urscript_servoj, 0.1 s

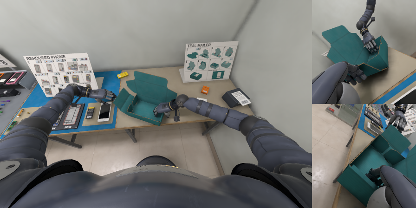R joints 44 32 -76 92 70 -46 -30, 445 -34 840, -1 -1 -100, 18 98 -1, 59, tips 15 10 124, 21 85 126, 4 84 125, -13 83 122, -28 86 109. L joints 41 45 -47 46 126 -84 -109, 519 327 893, 4 -42 -91, -5 91 -42, 57, tips 15 -11 124, 21 -82 125, 4 -83 125, -12 -83 122, -28 -86 109. Torso joints 810. Base. Head 1 57. Camera 116 1 1508, 54 1 -84, 2 -100 0
servoj([0.7714, 0.5672, -1.3337, 1.5996, 1.2200, -0.8037, -0.5252]) # right
rq_move(98) # right
set_thumb([0.015, 0.010, 0.124]) # right
set_index([0.021, 0.085, 0.126]) # right
set_middle([0.004, 0.084, 0.125]) # right
set_ring([-0.013, 0.083, 0.122]) # right
set_little([-0.028, 0.086, 0.109]) # right
servoj([0.7114, 0.7913, -0.8186, 0.8086, 2.1952, -1.4667, -1.9079]) # left
rq_move(104) # left
set_thumb([0.015, -0.011, 0.124]) # left
set_index([0.021, -0.082, 0.125]) # left
set_middle([0.004, -0.083, 0.125]) # left
set_ring([-0.012, -0.083, 0.122]) # left
set_little([-0.028, -0.086, 0.109]) # left
set_torso([0.810])
set_base([0.000, 0.000, 0.0000])
set_head([0.0186, 0.9998])

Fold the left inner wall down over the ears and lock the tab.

servoj([0.7727, 0.5451, -1.3500, 1.5565, 1.2140, -0.8250, -0.5244]) # right
rq_move(88) # right
set_thumb([0.015, 0.011, 0.124]) # right
set_index([0.021, 0.084, 0.126]) # right
set_middle([0.003, 0.092, 0.128]) # right
set_ring([-0.013, 0.084, 0.122]) # right
servoj([0.7076, 0.7897, -0.8161, 0.8488, 2.1930, -1.4591, -1.8852]) # left
rq_move(108) # left
set_index([0.021, -0.081, 0.125]) # left
set_middle([0.004, -0.082, 0.125]) # left
set_ring([-0.012, -0.082, 0.122]) # left
set_little([-0.028, -0.085, 0.109]) # left
set_torso([0.809])
set_base([0.000, 0.000, -0.0001])
set_head([0.0157, 0.9983])
